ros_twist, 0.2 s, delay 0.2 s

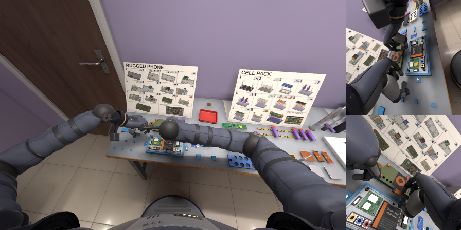R 476 17 829, 4 -1 -100, 99 -10 4, 0, tips 17 35 106, 19 56 108, 6 44 64, -10 42 57, -22 41 52. L 452 155 841, 0 0 -100, -39 92 0, 7, tips 17 -31 107, 18 -63 108, 7 -44 74, -10 -40 66, -22 -39 59. Base. Head 0 50. Camera 127 1 1379, 65 0 -76, 0 -100 0

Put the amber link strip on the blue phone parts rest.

right_twist: {linear: {x: 0.027, y: -0.188, z: -0.001}, angular: {x: -0.05, y: 0.05, z: -0.12}}
right_gripper: {position: 0.000}
right_thumb: {thumb_x: 0.000, thumb_y: 0.000, thumb_z: 0.000}
right_index: {index_x: 0.000, index_y: 0.000, index_z: 0.000}
right_middle: {middle_x: 0.000, middle_y: 0.000, middle_z: 0.000}
right_ring: {ring_x: 0.000, ring_y: 0.000, ring_z: 0.000}
right_little: {little_x: 0.000, little_y: 0.000, little_z: 0.000}
left_twist: {linear: {x: 0.000, y: 0.000, z: 0.000}, angular: {x: 0.00, y: 0.00, z: 0.00}}
left_gripper: {position: 0.008}
left_thumb: {thumb_x: 0.000, thumb_y: 0.000, thumb_z: 0.000}
left_index: {index_x: 0.000, index_y: 0.000, index_z: 0.000}
left_middle: {middle_x: 0.000, middle_y: 0.000, middle_z: 0.000}
left_ring: {ring_x: 0.000, ring_y: 0.000, ring_z: 0.000}
left_little: {little_x: 0.000, little_y: 0.000, little_z: 0.000}
cmd_vel: {linear: {x: 0.000, y: 0.000}, angular: {z: 0.00}}
head: {pan: 0.00, tilt: 0.00}
